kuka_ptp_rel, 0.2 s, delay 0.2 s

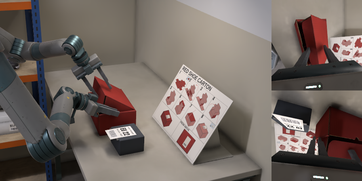R joints 20 29 -58 108 -24 -68 73, 638 -151 119, 88 -5 -48, 6 100 2, 11. L joints 44 13 -61 99 23 -89 -43, 649 -23 172, 48 -14 -87, 83 -25 50, 62. Torso joints 890. Base. Camera -131 -1405 898, 52 75 -42, 83 -56 3

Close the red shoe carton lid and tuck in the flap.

R: GRIP(11.7)
L: PTP_REL {A1 -0.88, A2 0.17, A3 -0.46, A4 -0.28, A5 -0.77, A6 0.99, A7 0.19}
L: GRIP(61.9)
